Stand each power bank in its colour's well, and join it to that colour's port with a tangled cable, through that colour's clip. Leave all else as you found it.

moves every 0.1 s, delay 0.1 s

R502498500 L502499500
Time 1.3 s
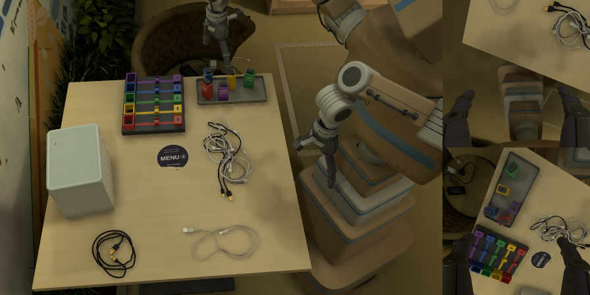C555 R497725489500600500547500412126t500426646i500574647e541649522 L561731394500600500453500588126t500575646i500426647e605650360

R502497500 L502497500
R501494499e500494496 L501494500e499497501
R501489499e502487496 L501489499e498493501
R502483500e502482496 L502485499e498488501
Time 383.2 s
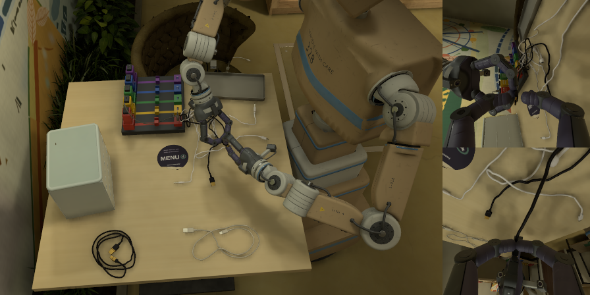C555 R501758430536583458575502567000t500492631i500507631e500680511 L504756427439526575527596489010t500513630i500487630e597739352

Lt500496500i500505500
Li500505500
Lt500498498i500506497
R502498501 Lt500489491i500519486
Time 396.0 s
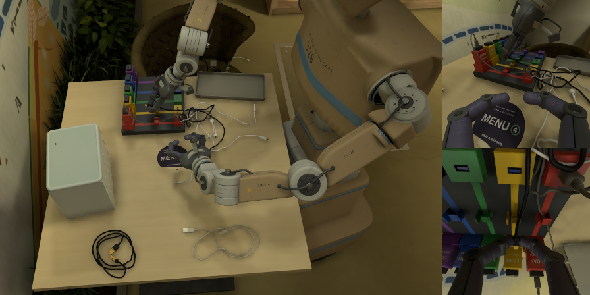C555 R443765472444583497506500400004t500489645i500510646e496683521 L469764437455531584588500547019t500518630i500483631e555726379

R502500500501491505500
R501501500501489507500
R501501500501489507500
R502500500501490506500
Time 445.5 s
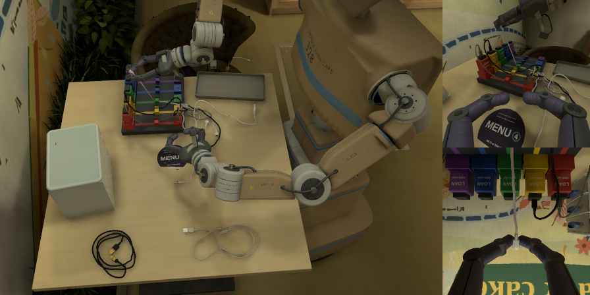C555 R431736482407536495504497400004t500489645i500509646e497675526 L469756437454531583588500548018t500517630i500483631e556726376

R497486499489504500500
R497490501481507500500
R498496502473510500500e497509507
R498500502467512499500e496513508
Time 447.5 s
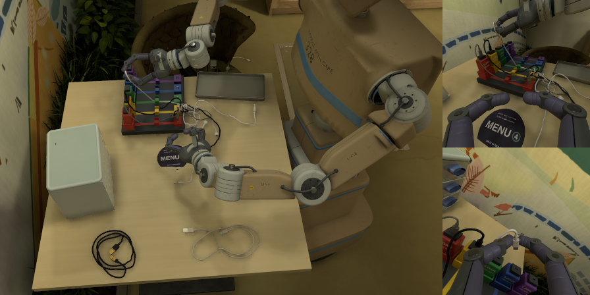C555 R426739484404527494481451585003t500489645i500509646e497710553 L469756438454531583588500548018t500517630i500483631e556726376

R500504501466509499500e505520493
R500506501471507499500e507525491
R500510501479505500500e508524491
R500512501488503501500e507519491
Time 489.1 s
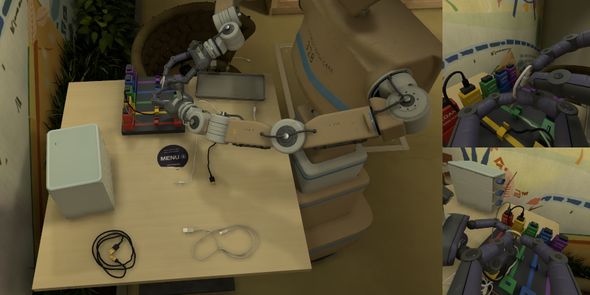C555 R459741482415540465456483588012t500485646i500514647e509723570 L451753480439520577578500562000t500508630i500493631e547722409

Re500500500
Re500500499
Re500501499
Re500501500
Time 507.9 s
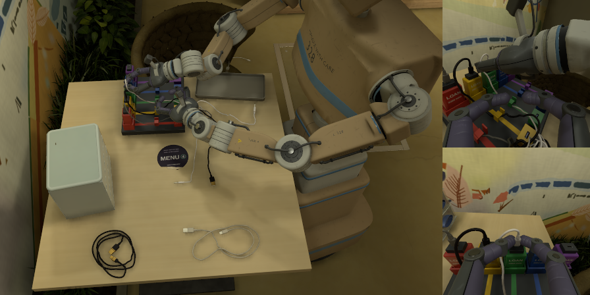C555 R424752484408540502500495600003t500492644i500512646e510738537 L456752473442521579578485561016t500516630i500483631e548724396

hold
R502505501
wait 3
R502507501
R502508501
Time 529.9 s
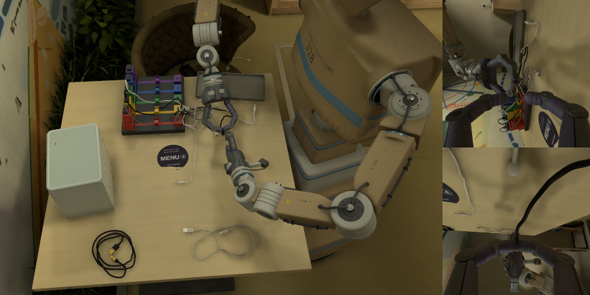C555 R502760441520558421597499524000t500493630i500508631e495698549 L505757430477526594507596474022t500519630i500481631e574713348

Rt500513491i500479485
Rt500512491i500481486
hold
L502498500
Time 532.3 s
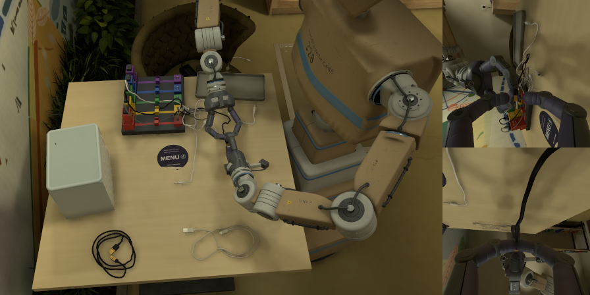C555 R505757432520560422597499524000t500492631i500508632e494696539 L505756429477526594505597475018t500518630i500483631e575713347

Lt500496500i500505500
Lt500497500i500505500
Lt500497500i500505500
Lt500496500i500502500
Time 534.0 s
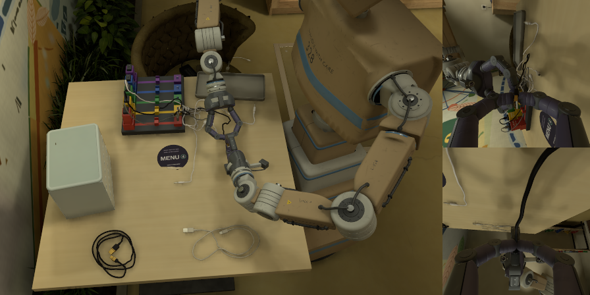C555 R505757432520560422597499524000t500492631i500508632e494696539 L505756429477526594505597475002t500510630i500491631e575713347

Rt500491500i500509499
Rt500491501i500510501
Rt500496501i500505501
Li500532469
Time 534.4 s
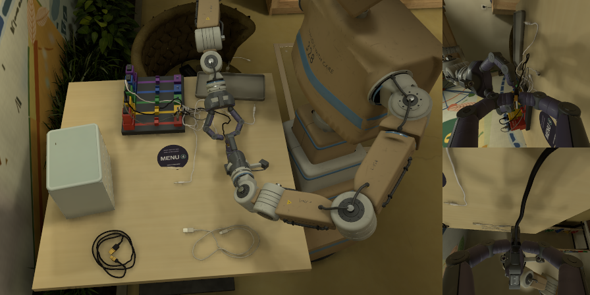C555 R505757432520560422597499524016t500483630i500516630e494696539 L505756429477526594505597474002t500510630i500491631e575713347

hold
R500497504
R499494507
R498492509
R499492509
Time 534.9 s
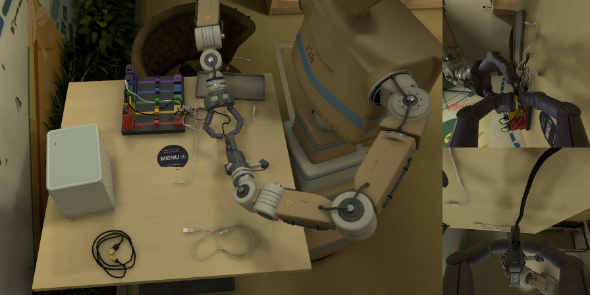C555 R504756433520560422597499524017t500483630i500516630e494695541 L505756429477526594505597475002t500510630i500491631e575713347

R500494507
hold
hold
hold
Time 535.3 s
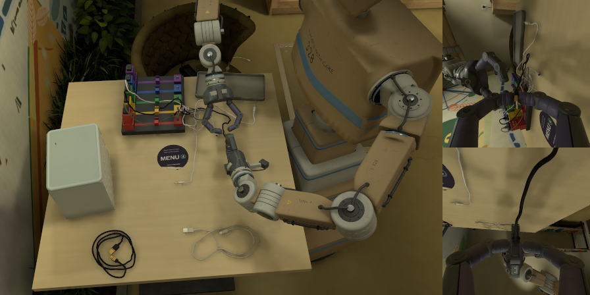C555 R504754436520560422597499524017t500483630i500516630e494694544 L505756429477526594505597474002t500510630i500491631e575713347

Rt500499501i500501502
Rt500490509i500511509
Rt500472516i500531517
Rt500456515i500548515
Rt500459507i500545507
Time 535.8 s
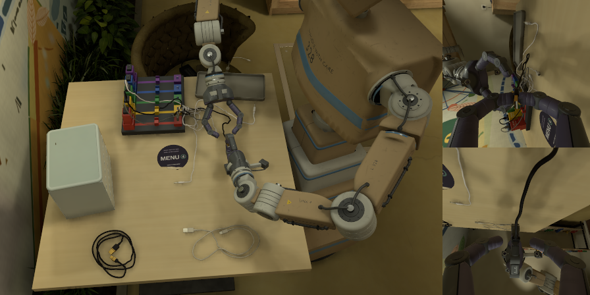C555 R504754436520560422597499524054t500464644i500536644e494694544 L505756429477526594505597474002t500510630i500491631e575713347

Rt500469499i500529499
hold
hold
hold
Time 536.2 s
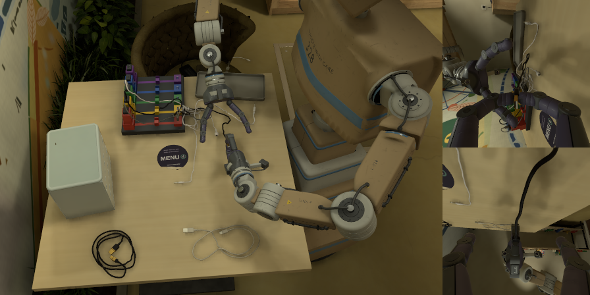C555 R504754436520560422597499524126t500426646i500573647e494694544 L505756429477526594505597474002t500510630i500491631e575713347

Ri500501500
Rt500509501i500484500
Rt500517504i500472502
Rt500533506i500455501
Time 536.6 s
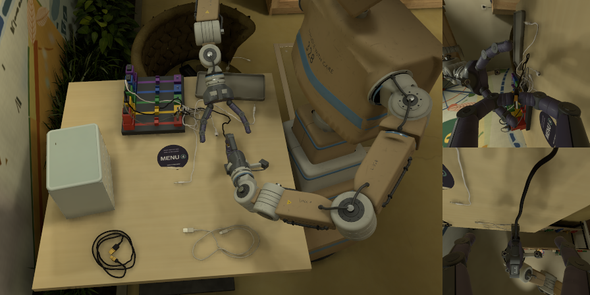C555 R504754436520560422597499524117t500430647i500564648e494694544 L505756429477526594505597474002t500510630i500491631e575713347

Rt500532504i500462499
Rt500525501
Rt500516498
Rt500513496i500496499
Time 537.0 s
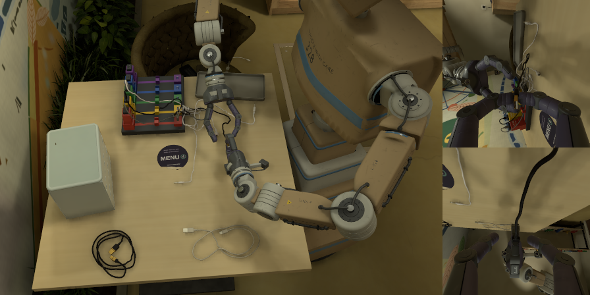C555 R504754436520560422597499524041t500466651i500523647e494694544 L505756429477526594505597474002t500510630i500491631e575713347

Rt500511495
hold
hold
Li500533468
hold
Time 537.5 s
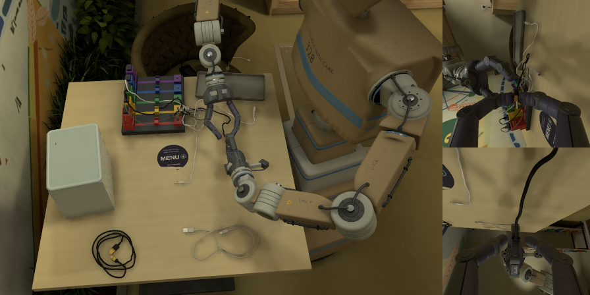C555 R504754436520560422597499524026t500479646i500521647e494694544 L505756429477526594505597474002t500510630i500491631e575713347

hold
R502498496505500502500t500501500i500497499
R503497492511501504500t500505499i500492498
R503497488515501506500t500502500i500496499
R504498487517501506500t500500501i500501500
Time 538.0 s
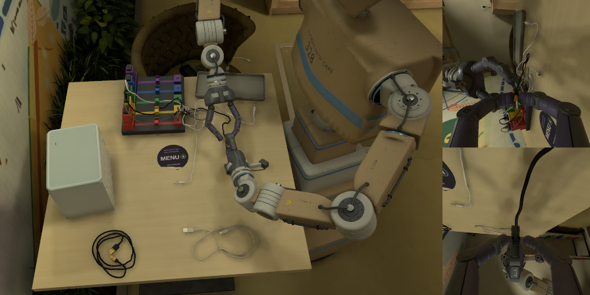C555 R504754433517568429597500524019t500481645i500517646e494690538 L505756429477526594505597474002t500510630i500491631e575713347

R504499490513501505500t500498501i500503501
R502500495506500503500t500499500
R501500499502500501500
R501499501501500500500
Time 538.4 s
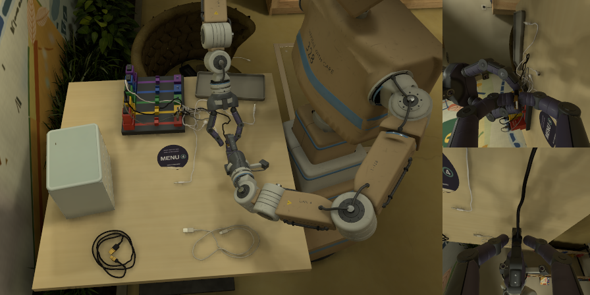C555 R505755429513579440597502523022t500480646i500519646e495682525 L505756429477526594505597475002t500510630i500491631e575713347

R501499501
hold
Rt500505500i500495500
R501499502
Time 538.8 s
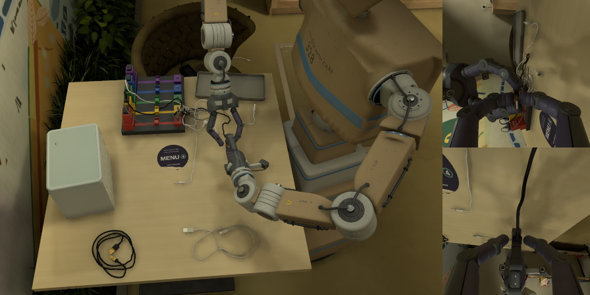C555 R505755429513580441597501523022t500480646i500519646e496682524 L505756429477526594505597475002t500510630i500491631e575713347

R501499502499500500500t500505500i500495500
Rt500505500i500495500
Rt500505500i500500499
Rt500507497i500488495
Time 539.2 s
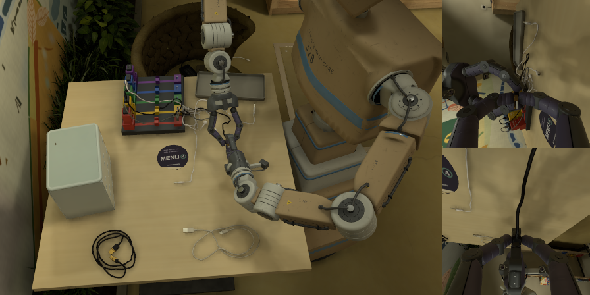C555 R505755430513579440597502523013t500485646i500515647e495682525 L505756429477526594505597475002t500510630i500491631e575713347

Rt500522488i500466481
R501499501t500533477i500451463
Rt500536474i500450457
Ri500450457
hold
Lt500483488i500527476
Lt500494497i500511494
Lt500501500i500499500
Lt500503500i500497500
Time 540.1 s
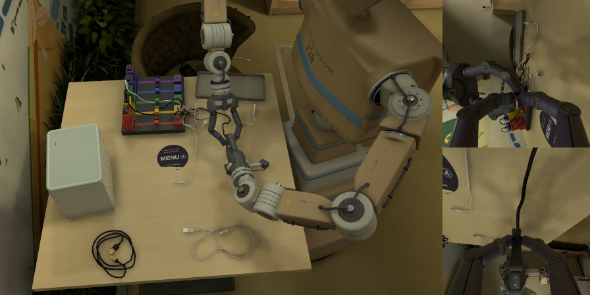C555 R505755430513579441597501523008t500489645i500513646e495683525 L505756429477526594505597475002t500510630i500491631e575713347

Lt500505500i500495500
Lt500508499i500492499
Lt500505500i500493499
Lt500502500i500496500
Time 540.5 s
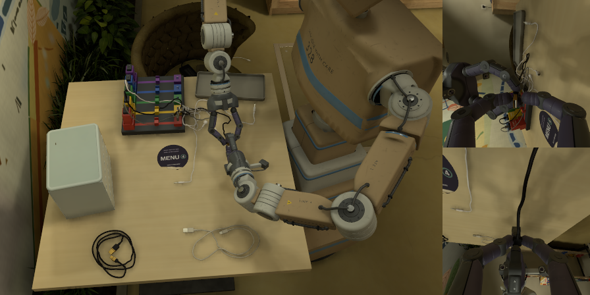C555 R505755430513579440597502523008t500489644i500514646e495683525 L505756429477526594505597474013t500516630i500486631e575713347

Li500499500
L501498500
L502498499i500501500
Re499511501 L501498499e499501501
Re497525502 Le498499501
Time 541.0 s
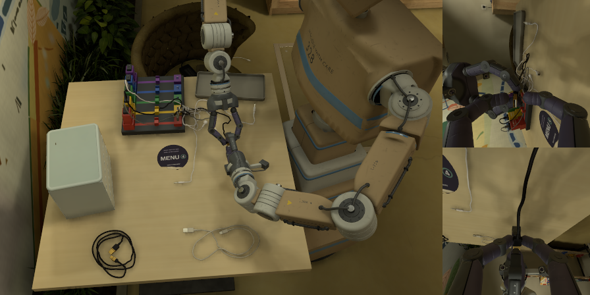C555 R505755430513579440597502523008t500489644i500514646e495683525 L505756429477526594505597475019t500518630i500482630e575713347

Re498532502
Re500533500
Re502532497
Re504532495
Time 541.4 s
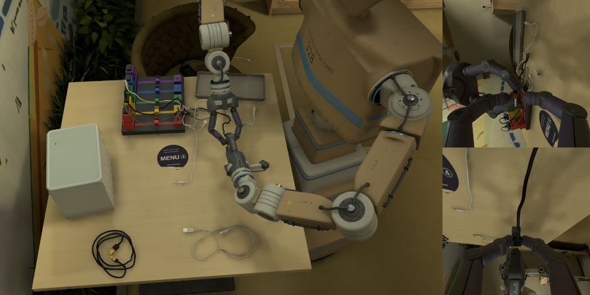C555 R505755430513579440597502523008t500489644i500514646e495695526 L505756429477526594505597474018t500518630i500483630e575712347

Re506532493
Re508530491
Re509526491 L502498499
R501499502500500500500 L504496492
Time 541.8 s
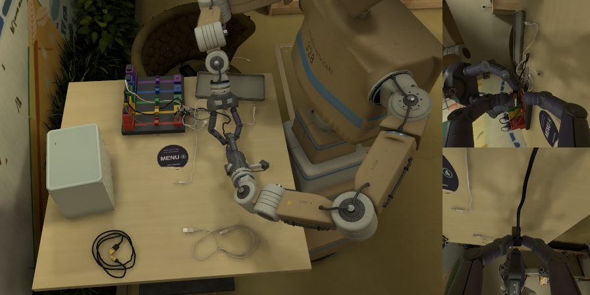C555 R505755430513579440597501524008t500489644i500514646e497708523 L505756429477526594505597474018t500518630i500483630e575712347

R500500504 L506493483
R498501508499499502500 L508491474
R496501511498498505500 L510489467
R492501510496496510500 L511488463
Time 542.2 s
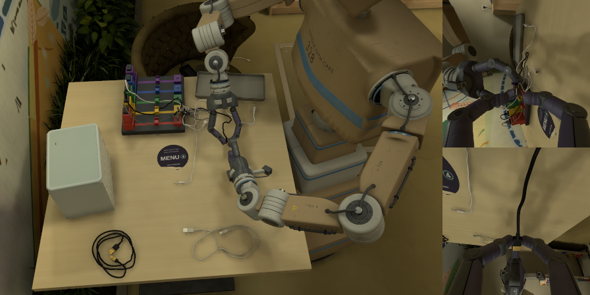C555 R505756431513579440597503524008t500489644i500514646e498712524 L507754421477526594505597474018t500518630i500483630e578710344

R489500508494493516500 L511488463
R486498505492490523500 L509490472
R485496503492489528500 L506493483
R484494504493490529500 L503496493
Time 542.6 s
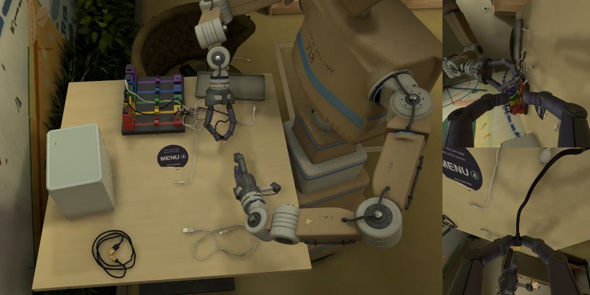C555 R499756434501576435590528533008t500489644i500514646e498715531 L511750406476526594505597474018t500518630i500483630e585705340

R482492506495491530500 L501498498
R482491508497492531500
R482491510499494532500
R482491512501496532500
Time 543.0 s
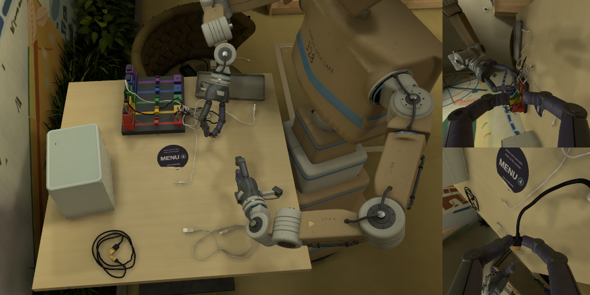C555 R491753436478567429563565542008t500489644i500514646e498716539 L512749403477526594505597475018t500518630i500483630e586704339

R481491515504497532500t500534477i500449457
R480490517507498532500
R480490519509500531500
R480489522512502530500
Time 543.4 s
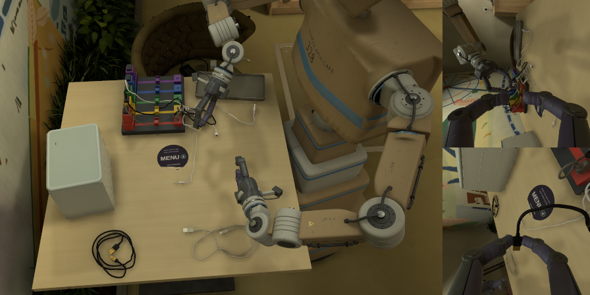C555 R483750441455556431530583548008t500489644i500513646e498717545 L512749403477526594505597475018t500518630i500483630e586705339

R481490525514503528500e499495506
R482492526517504526500e499496501
R484495526520506525500e502505493
R486497525523507522500e510527489
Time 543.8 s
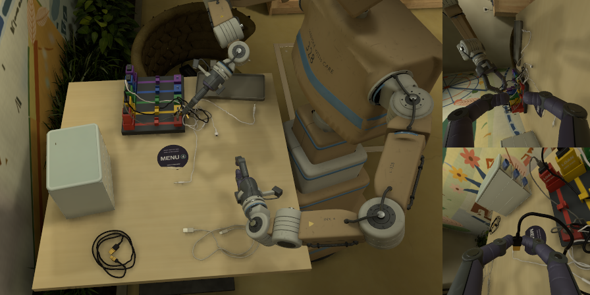C555 R473746453429544445493573568008t500489645i500513646e498715548 L512749403477526594505597475018t500518630i500483630e586705339

R488502525526508519500
R490505526527508515500
R493506526528508512500
R496507524527508508500
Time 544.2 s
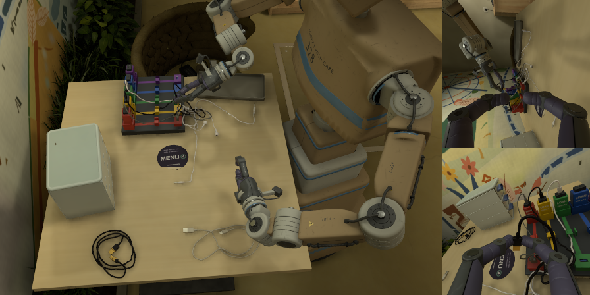C555 R467746463414539466485544588008t500489645i500513646e504729544 L512749403477526594505597475018t500518630i500483630e586705339

R498509520524508506500t500535475i500449458
R499513514517506504500
R500516510511503502500
R501517505
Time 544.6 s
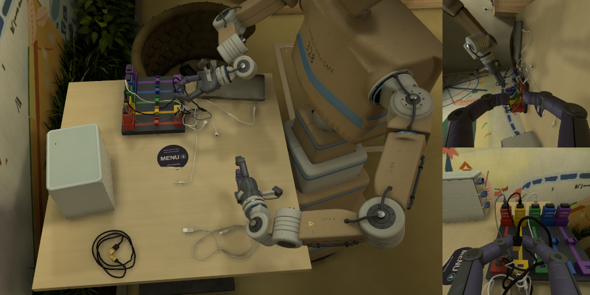C555 R465751474408538492493504600008t500489644i500514646e509737540 L512749403477526594505597475018t500518630i500483630e586705339

R501517502501501500500
R500513501
R500507501
R501503501
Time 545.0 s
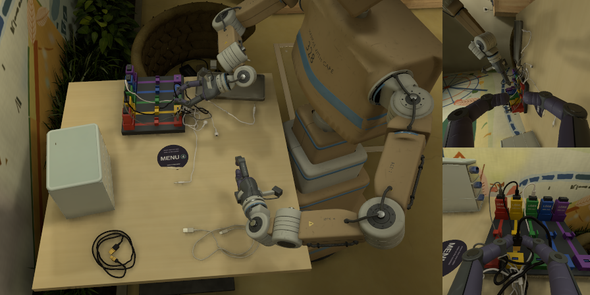C555 R465759475407537495495500600008t500489644i500514646e509736539 L512749403477526594505597475018t500518630i500483630e586705339

hold
hold
hold
hold
hold
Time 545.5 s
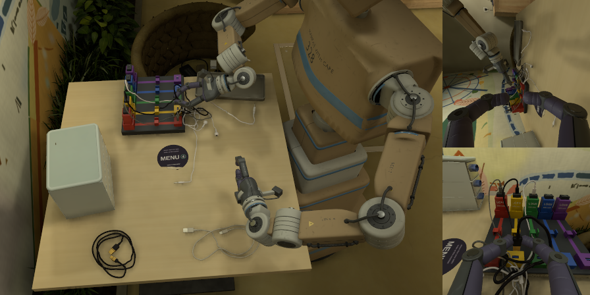C555 R465760475408538495495500600008t500489644i500514646e508736539 L512749403477526594505597475018t500518630i500483630e586705339

L501499502
hold
L500498502
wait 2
R501501501500499500500
R501505501
